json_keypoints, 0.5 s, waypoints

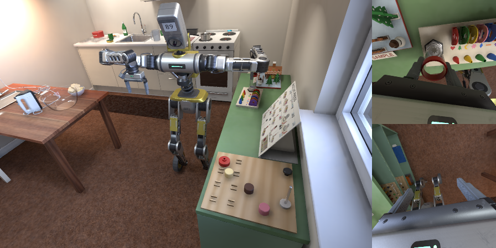R 372 -155 306, 0 0 -100, 0 -100 0, 110. L -287 467 139, -1 -1 -100, 92 -40 0, 51. Base. Camera 1291 518 831, -74 -32 -59, -32 94 -10
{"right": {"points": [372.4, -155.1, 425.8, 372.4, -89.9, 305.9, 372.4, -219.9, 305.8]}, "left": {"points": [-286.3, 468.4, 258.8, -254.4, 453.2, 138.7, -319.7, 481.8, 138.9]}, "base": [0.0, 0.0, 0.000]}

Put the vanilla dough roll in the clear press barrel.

{"right": {"points": [372.8, -155.6, 426.2, 372.7, -90.4, 306.3, 372.7, -220.4, 306.1]}, "left": {"points": [-285.5, 469.3, 257.8, -247.5, 450.7, 137.8, -323.9, 486.2, 137.7]}, "base": [0.4, 0.0, 0.000]}
